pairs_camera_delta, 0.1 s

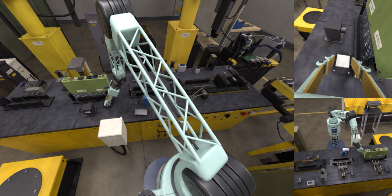R -405 34 1048, -53 59 61, -14 -77 62, 72. Camera 898, 0 -62 -78

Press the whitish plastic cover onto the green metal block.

position x=-5 y=+5 z=+6 rotation rx=+0.0 ry=+0.2 rz=+0.7
